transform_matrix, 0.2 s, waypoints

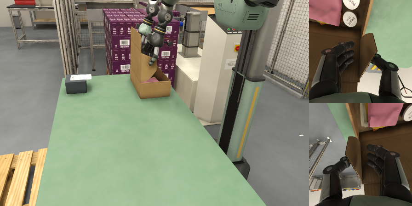R 575 -190 215, 35 -2 -94, 9 100 1, 32, tips 0 -26 145, 23 24 147, 0 23 147, -23 24 147. L 567 71 213, 33 5 -94, -13 99 1, 32, tips 0 26 145, 23 -24 147, 0 -24 147, -23 -23 147. Base. Camera 832 1181 587, -23 -85 -48, -97 24 4
right matrix: -0.934 0.087 0.345 0.575 0.086 0.996 -0.019 -0.190 -0.346 0.012 -0.938 0.215; gripper: 0.032; thumb: 0.000 -0.026 0.145; index: 0.023 0.024 0.147; middle: 0.000 0.023 0.147; ring: -0.023 0.024 0.147
left matrix: -0.934 -0.132 0.331 0.567 -0.121 0.991 0.052 0.071 -0.335 0.009 -0.942 0.213; gripper: 0.032; thumb: 0.000 0.026 0.145; index: 0.023 -0.024 0.147; middle: 0.000 -0.024 0.147; ring: -0.023 -0.023 0.147
base: 0.000 0.000 0.000

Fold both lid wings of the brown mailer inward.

right matrix: -0.934 0.087 0.345 0.588 0.086 0.996 -0.019 -0.190 -0.346 0.012 -0.938 0.216; gripper: 0.031; thumb: 0.000 -0.025 0.144; middle: 0.000 0.024 0.147
left matrix: -0.934 -0.133 0.332 0.581 -0.123 0.991 0.052 0.071 -0.336 0.008 -0.942 0.212; gripper: 0.031; thumb: 0.000 0.025 0.145; index: 0.023 -0.023 0.147; middle: 0.000 -0.023 0.147; ring: -0.023 -0.023 0.146
base: -0.013 0.000 0.000
